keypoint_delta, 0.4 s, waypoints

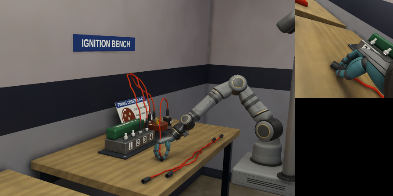R 83 541 1534, -12 94 -31, -99 -12 1, 13, tips 13 25 104, 18 49 105, 4 50 105. Base. Camera 556, 1 16 99, 100 -3 0

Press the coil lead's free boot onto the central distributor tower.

R513469488474502513500502511t502521493i499486495m500492497 B500500500
